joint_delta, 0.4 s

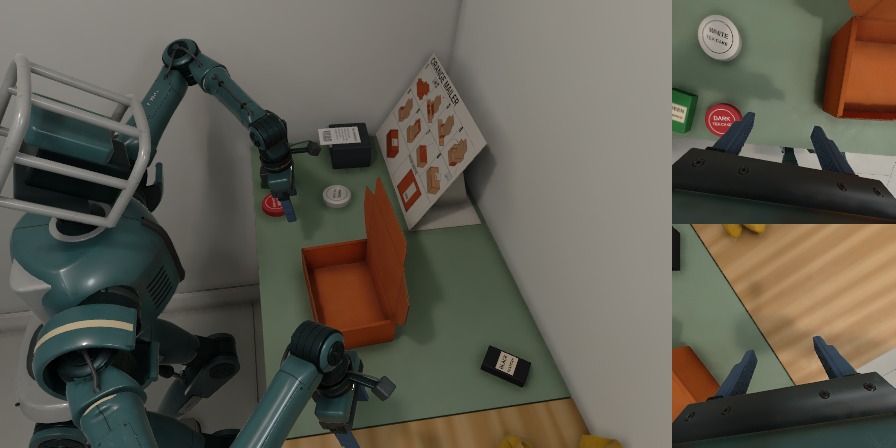R joints 97 72 -82 118 -98 97 -112, 433 -342 135, 27 -13 -95, -40 -92 1, 79. L joints 129 53 -119 122 102 -75 54, 408 205 126, 18 -3 -98, -16 -99 0, 79. Torso joints 256. Base. Camera 312 -721 991, 15 69 -71, 98 -21 1

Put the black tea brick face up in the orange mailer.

R499499499499498499500500 L499497500498500500501500 B502493513
